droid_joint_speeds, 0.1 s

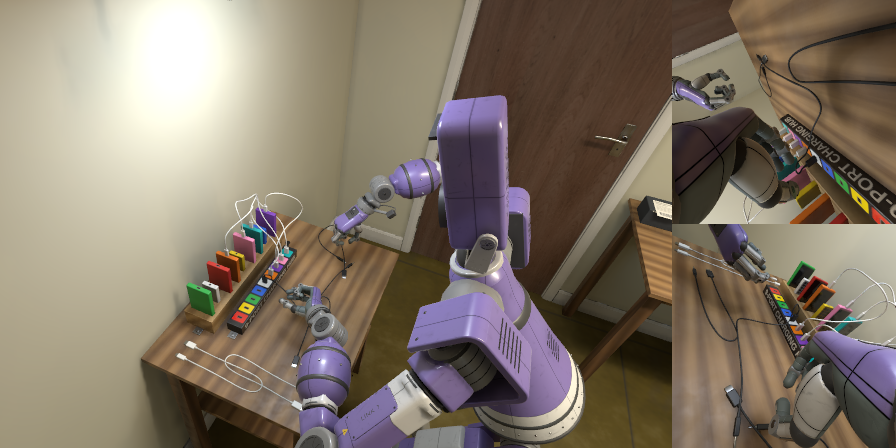R joints 97 82 -88 115 91 -36 -19, 448 -276 97, 2 2 -100, 69 72 3, 6, tips 18 31 106, 18 61 107, 6 43 74, -10 40 66. L joints 70 44 -76 122 -4 -36 -32, 511 11 111, 96 -7 -27, 13 96 23, 20, tips 15 -29 124, 24 -64 125, 6 -64 125, -10 -40 66. Torso joints 400. Base. Camera 175 666 1049, 24 -71 -66, -92 -38 8

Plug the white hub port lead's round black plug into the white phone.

[-0.25, 0.12, -0.01, 0.39, -1.84, 0.01, 2.44, 0.92, 0.002, 0.002, 0.016, -0.008, 0.018, 0.011, 0.000, 0.000, 0.000, 0.010, 0.000, 0.006, 0.12, 0.08, -0.33, -0.01, -0.39, 0.15, -0.62, 0.79, 0.000, 0.000, 0.000, 0.000, 0.000, 0.000, 0.000, 0.000, 0.000, 0.000, 0.000, 0.000, 0.000, 0.000, 0.000, 0.00]
